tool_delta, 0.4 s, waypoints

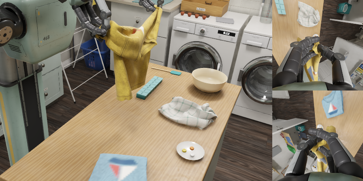R -69 258 752, 48 85 -23, -76 53 38, 0, tips 0 7 141, 23 -14 139, 0 20 152, -23 -14 139. L 93 265 1069, 47 85 -23, 77 -52 -37, 1, tips 0 6 142, 23 -4 144, 0 -13 147, -23 -6 144. Base. Camera 708, 3 50 87, 100 -6 0

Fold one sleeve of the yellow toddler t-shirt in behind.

R503498497501500501500t500520483i500500500m500462483r500498499 L501505498499499501499t500495498i500499500m500509497r500501500 B500500500
